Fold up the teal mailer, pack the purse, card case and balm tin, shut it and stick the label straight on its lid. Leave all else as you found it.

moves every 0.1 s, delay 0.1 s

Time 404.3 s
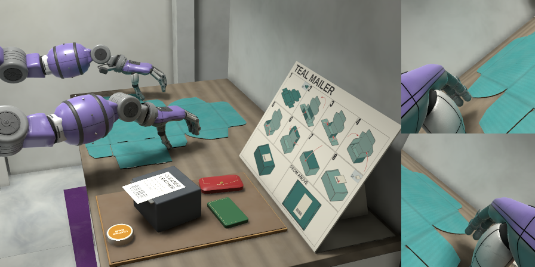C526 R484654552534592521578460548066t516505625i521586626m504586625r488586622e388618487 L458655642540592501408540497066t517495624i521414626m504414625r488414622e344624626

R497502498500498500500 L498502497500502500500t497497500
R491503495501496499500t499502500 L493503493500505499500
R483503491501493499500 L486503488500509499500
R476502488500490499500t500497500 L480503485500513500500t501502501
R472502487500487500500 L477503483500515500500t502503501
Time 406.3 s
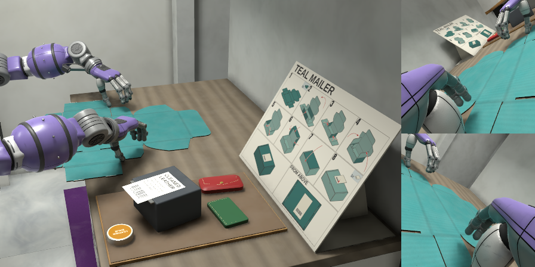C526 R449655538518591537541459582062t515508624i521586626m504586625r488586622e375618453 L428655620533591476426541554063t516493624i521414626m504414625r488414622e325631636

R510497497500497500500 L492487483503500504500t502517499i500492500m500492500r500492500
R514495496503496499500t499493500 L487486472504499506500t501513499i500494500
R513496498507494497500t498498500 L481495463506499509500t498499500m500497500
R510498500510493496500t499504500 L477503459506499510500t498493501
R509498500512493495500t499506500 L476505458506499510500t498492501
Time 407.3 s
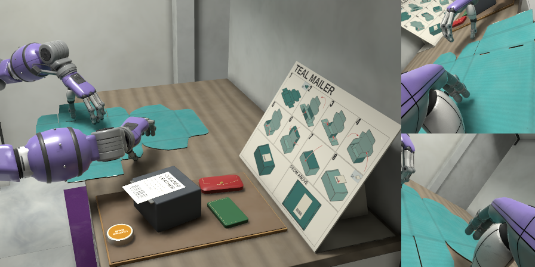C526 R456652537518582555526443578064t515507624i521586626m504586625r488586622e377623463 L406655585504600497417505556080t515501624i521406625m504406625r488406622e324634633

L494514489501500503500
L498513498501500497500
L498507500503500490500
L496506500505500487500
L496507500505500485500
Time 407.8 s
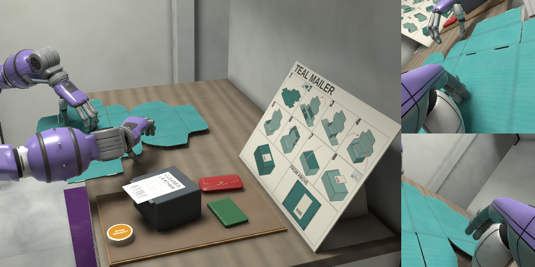C526 R456652537518582554526443578064t515507624i521586626m504586625r488586622e377623463 L404658580510599503417507556080t515501624i521406625m504407625r488406622e322637630

R499501505 L498507501504501489500
R497501512 L499507502t500498501m499498501
R497501517e503499504 L500506502500500499500m500498501
R497500518
R497500513 L501507502m500498501
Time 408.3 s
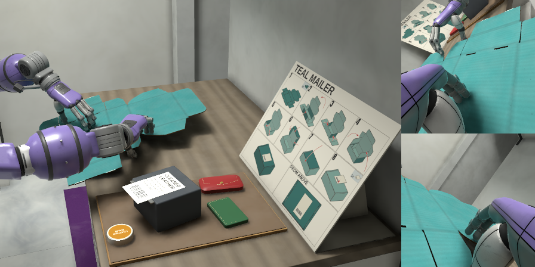C526 R455652542518582554526443578064t515507624i521586626m504586625r488586622e377623464 L403658580523597507419515556079t515501625i521406625m504407625r488406622e316639631

R498500506 Lm500497501
Lt499498500
Rt504504501
Rt504503501m500499500
R496495504501496500500t504502501i500495500m500495500r500494500 L502507502499501504500m500496501
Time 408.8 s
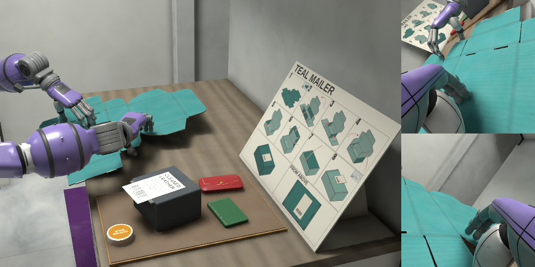C526 R454652544518582554525443578067t512504624i521586626m504586625r488586622e377623465 L403658580523597507419515556079t515501625i521406625m504407625r488406622e316639631

R490486506502490500500t503501501i500490500r500490500 L503508502497501510500
R488480514502488500500i500496500m500495500r500495500 L504509503495500514500m500496500
R490479523501490500500t503500500i500495500m500495500r500496500 L504509503495500516500
R492485530500494501500i500499500m500500499r500497500 L503509502496500512500t500498500
R492494533t501510500i500493499m500498499r500495500 Lm501496501
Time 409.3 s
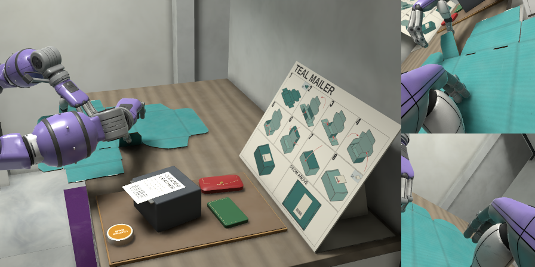C526 R449644552509581558512441580060t514503624i521577626m504578625r488578622e380621468 L404658580503600501417502556080t515501624i521406625m504406625r488406622e323637630

R491503534500499500500t502526499i500487498m500495499 L500508502499501502500
R492514532t502533496i500483496m500492499e502506516 Lt500497500
R495520525t502527495i500489498m500490499r500502500 Lm500496501
R496523517t499493501i500511502m500502501
R498519510t498481503 Lt499497500
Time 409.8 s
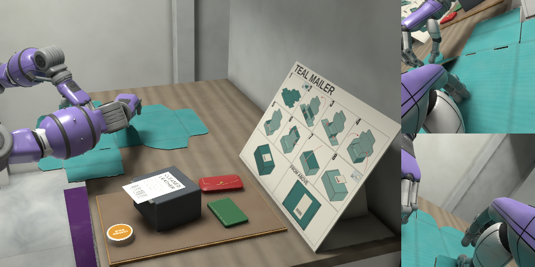C526 R445649568508581558511441580015t516535621i521561623m504570624r488575622e383623476 L404658580501600500417501556080t516501624i521406625m504406625r488406622e325636630

R500508504t498478503
R502495497t500486501
R504484489 Lt498497501
R506479482
R507481477t500499500
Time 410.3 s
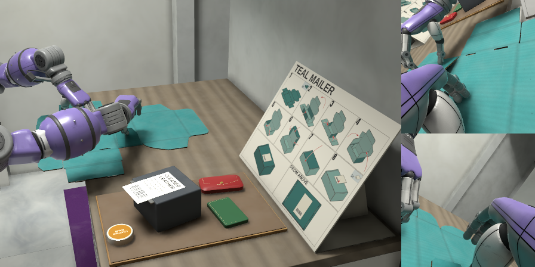C526 R445647567508581558511441580050t515511625i521575625m504576625r488576622e382624477 L404658580501600500417501556080t516501624i521406625m504406625r488406622e325636630

R508487474t500504500
R508492472t500507500
R505496471500505500500t500507500e493496476 L501502502500503501500m500495501
R499497472500512500500e485497465 L504492503500507501500
R483499479501514500500e476500459 L507489505500511501500t499499500m500496501
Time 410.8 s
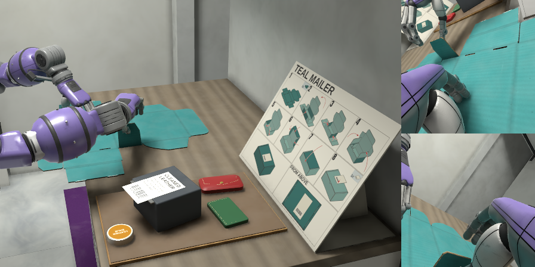C526 R448642551512581557516441580044t515516625i521575625m504576625r488576622e381621467 L404658581500600500419501558079t514499625i521406625m504403626r488406622e325636630

R464502490501512500500e471499457 L509493507500515500500t501501500m500502500
R454505497501510500500e473493459 L510498508500516500500t501502500m500504500
R454504499502509499500 L510499508500515500500m500504499
R457504499502508499500e479489473 L509500507500514500500
R459504500502506500500e474506484 L508500506500513500500
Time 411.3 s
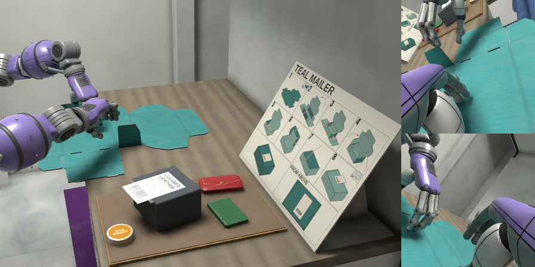C526 R431643547524580555531440574043t515517625i521575625m504576625r488576622e367617445 L409655584500600500436500576079t515500625i521406625m504405626r488406622e332630632

R464503501502506500500e468524495 L506500505500512500500
R463504501501507500500e459534501 L507501505500511500500
R458504500501509499500 L507504505500511500500
R453505499501510499500 L506508504500510500500
R451506498501510499500 L503512503
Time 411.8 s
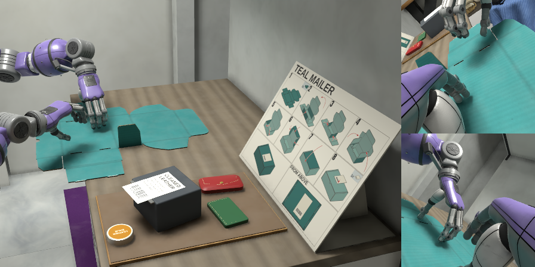C526 R406645547534578553541437566043t515518625i521575625m504576625r488576622e345630442 L413656587500600500457500590079t515500625i521406625m504406625r488406622e338626631

R451508499501510499500 L500513501
R453513502501508500500 L499509500
R461521505501506500500
R476532506500503500500 Lm500499501
R489532506499501500500 Lt501499500m500498501
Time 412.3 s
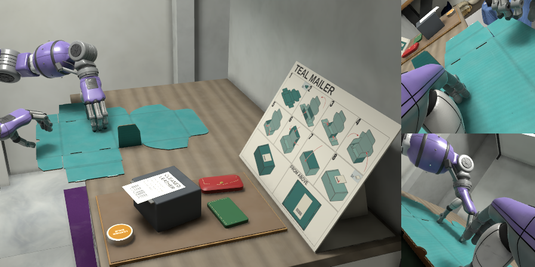C526 R382652548542576549550435557043t515518625i521575625m504576625r488576622e307641451 L414658587501600500459501591079t514501625i521406625m504407624r488406622e338626631

R497519504
hold
Lm500498502
Lm500497502
Lt501498500
hold
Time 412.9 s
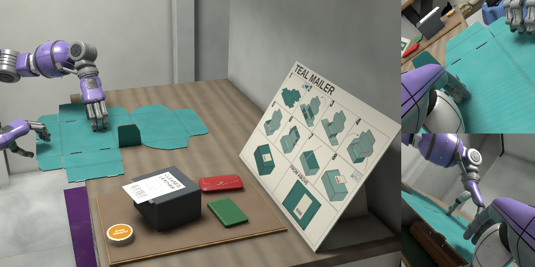C526 R381659549542576549550435558043t515518625i521575625m504576625r488576622e302641454 L414658587501600499459501591080t515501624i521406625m504407625r488406622e338626631

Lm499497501
R502501500
Lm499496501
hold
Lt502498500
R502500500
R513499502500498500500
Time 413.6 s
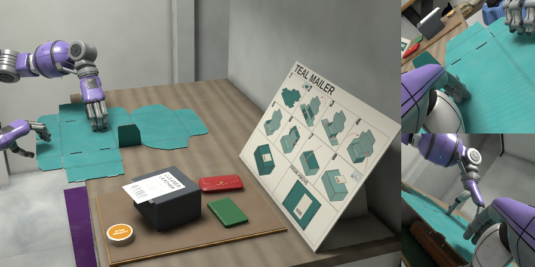C526 R381659549542576549550436558043t515518625i521575625m504576625r488576622e303641454 L414658587501600499460501591079t515501624i521406625m504407625r488406622e338627631

R526496503500496500500 Lt502498501
R525486503499497501500 Lt502498501
R515472503499499501500 Lm499496501
R514467507496497504500t499505499
R521470511491495507500t499508499
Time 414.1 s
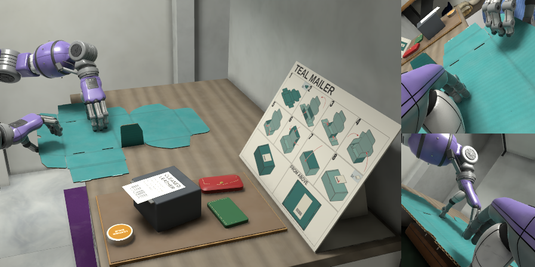C526 R389655550540577549549437560048t515513625i521575625m504576625r488576622e316643452 L414658587501600499459501591080t516500624i521406625m503405625r488406622e338626631

R526478512488493508500t500510499 Lm501498501
R528485513487491508500t500510499 Lm501499501
R527492512488489507500t500512499 Lm502499501
R526498512488488506500t499513499 Lt501500500m502500501
R525504512489489505500t498513499
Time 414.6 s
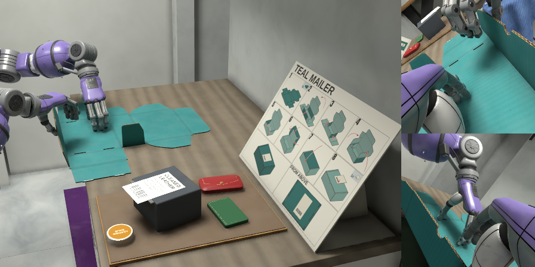C526 R402644555521591536546458578048t516513625i521575625m504576625r488576622e351639457 L414658587501600499459501591079t516499625i521406625m502404625r488406622e338626631

R524508512491489505500t498512498 Lm503501501
R517507508495493503500t497512498 Lt500501500
R507503503498497501500 Lm503502501
R492499498501495500500t496507499
R480495495502492499500t496504499 Lt500501500
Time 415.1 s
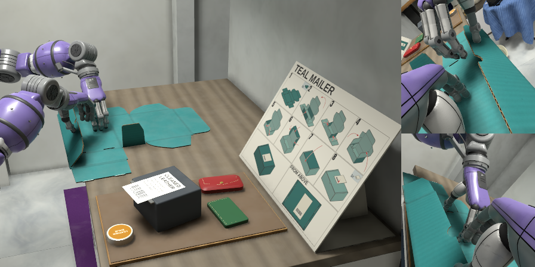C526 R410646559510596525536473589038t517522624i521575625m504576625r488576622e367633463 L414658587501600499459501591079t516500624i521406625m504404625r488406622e338626631

R474496490504489499500t498501500 Lm502502501
R473499484505487499500t499499501e482495473 Lt500501500m502503501
R475504476507487499500t499497501
R478508469509487499500t500496501
R488506463510489499500t501495500 Lt499502500m502503501
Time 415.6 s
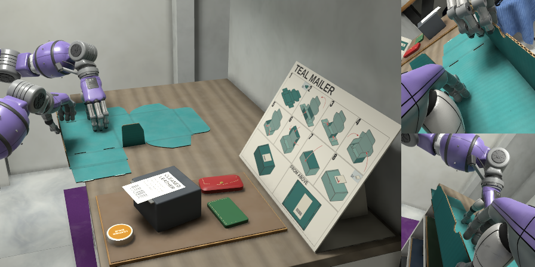C526 R397645551506594535517465592037t513524624i521575625m504576625r488576622e359630450 L414658587501600499459501591080t516500624i521406625m504404626r488406622e338626631

R498502461510492500500t501495500 Lm502504501
R504500459510494500500t501497500
R506499459510495500500
R504500472507496500500 Lm501503500
R502501489503498500500
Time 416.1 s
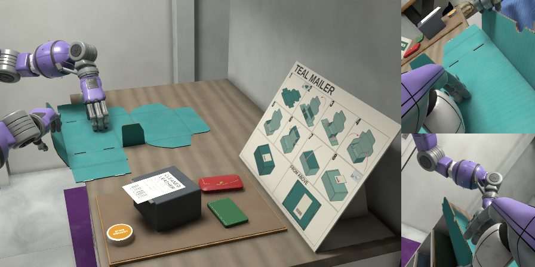C526 R395645531502585552503448585042t514518624i521575625m504576625r488576622e345620433 L414658587501600499459501591080t515501625i521406625m505405626r488406622e338626631

Lm501503500
hold
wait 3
R499501501 Lm500504501
hold
R500500500
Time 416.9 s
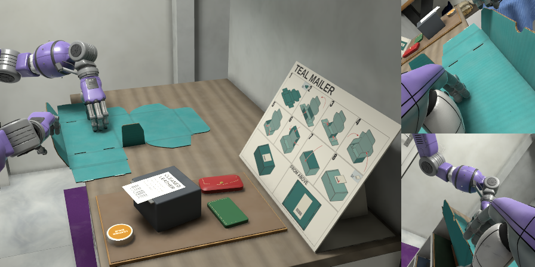C526 R395645528501584554501446584042t515518624i521575625m504576625r488576622e343620433 L414658587501600500459501591080t515501625i521406625m505405625r488406622e338626630

hold
hold
R515500502501498500500
R530499504502496500500
R533495509 Lm501504501
R530491514500498500500 Lt501501499
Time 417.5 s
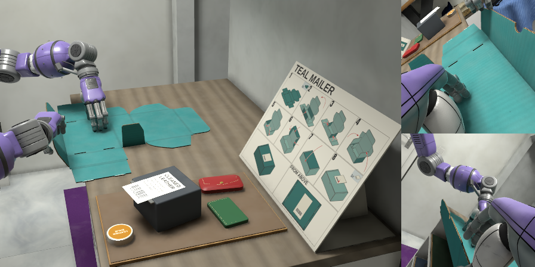C526 R399645528500583555499445583042t515518624i521575625m504576625r488576622e348623437 L414658587501600499459501591080t514501625i521406625m504406625r488406622e338626630

R525491520
R520493526500500500500
R511494531
R502495533
R492498531t499502500 Lt500500501
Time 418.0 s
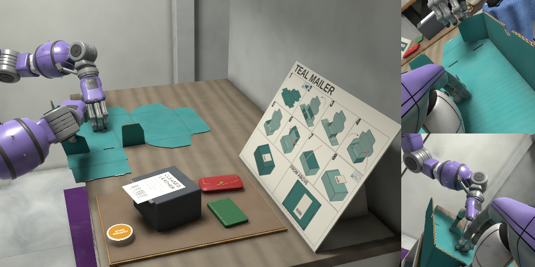C526 R412641538497583556497444583044t516517624i521575625m504576625r488576622e361627449 L414658587501600499459502591080t515501624i521406625m504406625r488406622e338626631

R483501528
R478505524t500503500
R475508519 Lt501500500
R476509512 Lm500504501
R478510507e490502493
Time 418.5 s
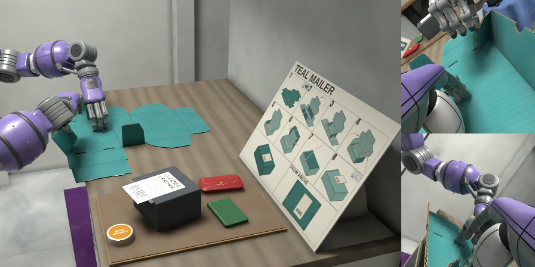C526 R405642554498583556497444583043t514518624i521575625m504576625r488576622e362631454 L414658587501600499459501591080t515501624i521406625m504406625r488406622e338626631

R488506502e494500494
R499501500
R513495497t501500500
R524490493
R526490487t501499500
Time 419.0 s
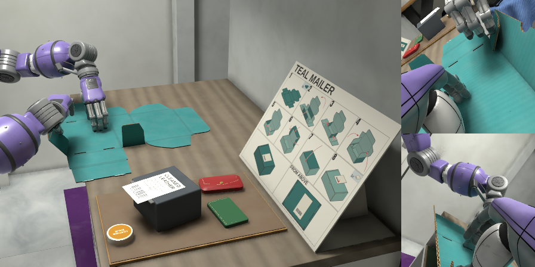C526 R400643556498583556497444583041t514519624i521575625m504576625r488576622e360631452 L414658587501600499459501591080t515501624i521406625m504406625r488406622e338626631

R524492480
R518495474t500499500
R514497470
R510497464
R509497460501500500500 Lm500505501
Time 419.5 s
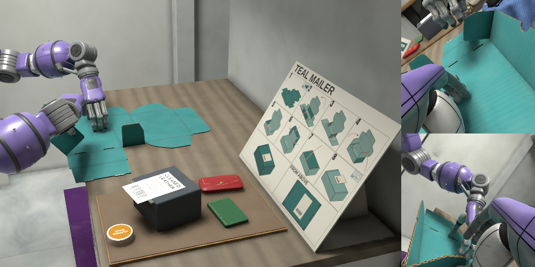C526 R411639543498583556497444583042t515518624i521575625m504576625r488576622e362627449 L414658587501600499459501591080t515501624i521406625m504406625r488406622e338626631

R513501457503499500500 Lt501499501
R519507453504498501500
R520513454504498501500e499496496
R519518455503498501500
R516526458503499500500 Lt501498500i500502500m500502500
